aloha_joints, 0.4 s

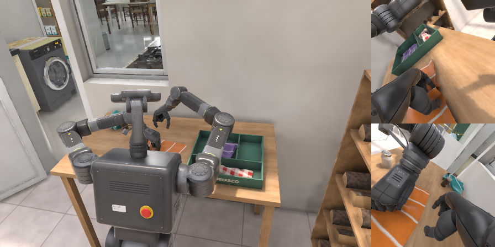R joints 113 12 -78 70 110 -73 -25, 577 70 848, -11 0 -99, 10 99 -1, 32, tips 15 15 124, 15 79 126, 7 44 74, -10 40 66, -21 39 59. L joints 106 49 -82 117 110 -64 -32, 442 85 775, 1 0 -100, 10 99 0, 18, tips 15 -23 124, 15 -69 125, 7 -43 72, -10 -40 65, -21 -39 59. Torso joints 91. Base. Camera -551 -347 1605, 82 21 -53, 20 -98 -6
[1.856, 0.855, -1.427, 2.038, 1.911, -1.115, -0.553, 0.19, 0.015, -0.023, 0.124, 0.015, -0.069, 0.125, 0.007, -0.043, 0.072, -0.010, -0.040, 0.065, -0.021, -0.039, 0.059, 1.971, 0.218, -1.358, 1.216, 1.924, -1.273, -0.439, 0.33, 0.015, 0.015, 0.124, 0.015, 0.079, 0.126, 0.007, 0.044, 0.074, -0.010, 0.040, 0.066, -0.021, 0.039, 0.059, 0.091, 0.000, 0.000, 0.000]

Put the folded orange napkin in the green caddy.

[1.854, 0.855, -1.430, 2.038, 1.908, -1.114, -0.553, 0.16, 0.015, -0.030, 0.123, 0.015, -0.067, 0.124, 0.007, -0.043, 0.073, -0.010, -0.040, 0.065, -0.021, -0.040, 0.059, 1.971, 0.218, -1.358, 1.215, 1.925, -1.274, -0.439, 0.33, 0.015, 0.015, 0.125, 0.015, 0.080, 0.125, 0.007, 0.044, 0.074, -0.010, 0.041, 0.066, -0.022, 0.040, 0.059, 0.091, 0.000, 0.000, 0.000]
